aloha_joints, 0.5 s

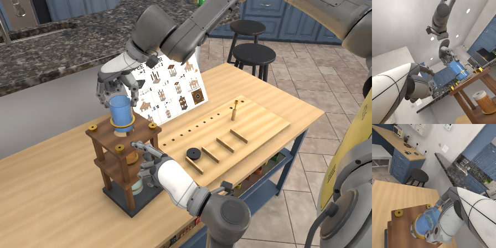R joints 102 38 -98 105 65 -45 67, 660 75 403, 0 0 -100, 80 60 0, 36, tips 13 14 134, 17 84 135, 7 48 68, -12 46 60. L joints 10 43 -61 130 -68 -75 88, 495 171 329, 86 6 -50, -50 -3 -87, 0, tips 27 -85 102, 31 -118 131, 5 -44 70, -11 -40 63. Torso joints 862. Base. Camera 186 463 836, 42 -64 -65, -83 -56 2
[0.170, 0.749, -1.066, 2.269, -1.193, -1.311, 1.530, 0.00, 0.027, -0.085, 0.102, 0.031, -0.118, 0.131, 0.005, -0.044, 0.070, -0.011, -0.040, 0.063, 1.787, 0.663, -1.713, 1.833, 1.135, -0.783, 1.171, 0.35, 0.013, 0.014, 0.134, 0.017, 0.084, 0.135, 0.007, 0.048, 0.068, -0.012, 0.046, 0.060, 0.862, 0.000, 0.000, 0.000]

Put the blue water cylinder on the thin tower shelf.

[0.170, 0.749, -1.066, 2.269, -1.193, -1.311, 1.530, 0.00, 0.028, -0.085, 0.102, 0.030, -0.118, 0.132, 0.006, -0.043, 0.069, -0.011, -0.040, 0.064, 1.768, 0.658, -1.717, 1.828, 1.112, -0.779, 1.179, 0.21, 0.016, 0.036, 0.131, 0.019, 0.062, 0.131, 0.007, 0.048, 0.068, -0.012, 0.046, 0.060, 0.862, 0.000, 0.000, 0.000]
